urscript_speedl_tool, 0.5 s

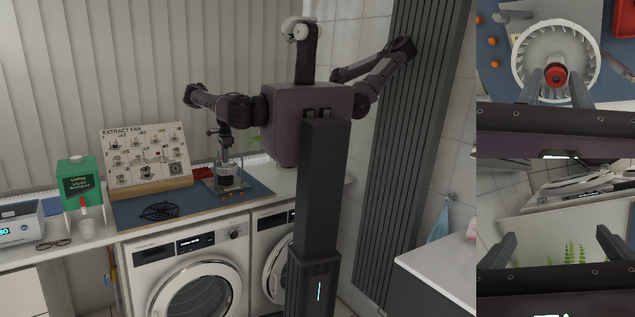R 473 423 1514, 0 100 0, -93 0 -37, 110. L -70 569 1565, 0 100 0, -27 0 96, 37. Base. Camera 739, 0 34 94, 100 0 0

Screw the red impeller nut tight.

speedl(in_tool([0.000, 0.000, 0.000, 0.00, 0.00, 0.00]), a=5) # right
rq_move(0) # right
speedl(in_tool([0.000, 0.000, 0.001, 0.00, 0.01, -2.11]), a=5) # left
rq_move(170) # left
set_base([0.000, 0.000, 0.000])
